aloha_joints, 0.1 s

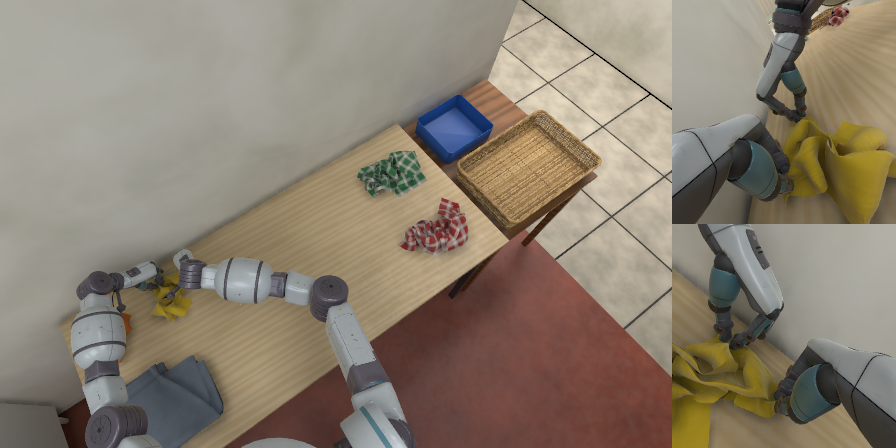R joints 97 16 -66 73 32 -73 48, 941 24 22, 3 -5 -100, 100 6 2, 0, tips 22 48 154, 31 62 155, 11 61 155. L joints 107 22 -71 38 105 -68 -66, 978 163 22, 2 -2 -100, -30 96 -2, 0, tips 21 -46 154, 30 -65 155, 9 -65 156. Torso joints 377. Base. Camera 175 -168 1500, 38 -22 -90, -56 -83 -4
[1.860, 0.386, -1.239, 0.669, 1.839, -1.195, -1.154, 0.00, 0.021, -0.046, 0.154, 0.030, -0.065, 0.155, 0.009, -0.065, 0.156, 1.693, 0.278, -1.158, 1.276, 0.567, -1.281, 0.845, 0.00, 0.022, 0.048, 0.154, 0.031, 0.062, 0.155, 0.011, 0.061, 0.155, 0.377, 0.000, 0.000, 0.000]

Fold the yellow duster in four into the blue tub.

[1.865, 0.388, -1.235, 0.676, 1.838, -1.208, -1.157, 0.00, 0.026, -0.086, 0.136, 0.028, -0.040, 0.142, 0.007, -0.048, 0.147, 1.697, 0.292, -1.149, 1.284, 0.609, -1.258, 0.781, 0.00, 0.026, 0.086, 0.136, 0.029, 0.039, 0.143, 0.007, 0.049, 0.148, 0.377, 0.000, 0.000, 0.000]
